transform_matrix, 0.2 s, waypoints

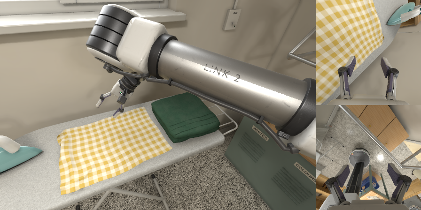R 564 -247 1330, 0 0 -100, 0 -100 0, 96. L 291 810 992, -40 51 -76, -19 77 61, 68. Camera -125 451 1461, 72 24 -64, 35 -94 4
right matrix: 1.000 0.000 -0.002 0.564 0.000 -1.000 -0.003 -0.247 -0.002 0.003 -1.000 1.330; gripper: 0.096
left matrix: -0.898 -0.192 -0.396 0.291 -0.389 0.766 0.512 0.810 0.205 0.614 -0.762 0.992; gripper: 0.068

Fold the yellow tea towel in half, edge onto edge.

right matrix: 1.000 0.000 -0.001 0.564 0.000 -1.000 0.000 -0.247 -0.001 0.000 -1.000 1.330
left matrix: -0.938 -0.008 -0.347 0.312 -0.268 0.653 0.709 0.761 0.221 0.758 -0.614 1.023
